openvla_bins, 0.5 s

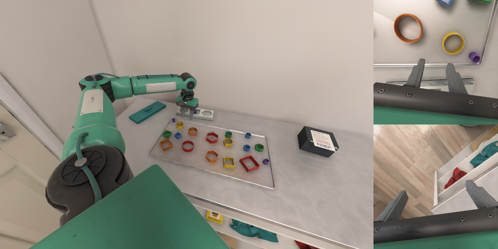R 578 322 65, 0 76 65, -67 -49 56, 110. L 3 -47 794, 0 75 66, -88 -31 35, 40. Base. Head 48 41. Camera 552, 0 -76 -65

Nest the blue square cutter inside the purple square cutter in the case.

128 128 128 128 128 128 255 95 177 79 127 161 156 94 128 128 128 128 128
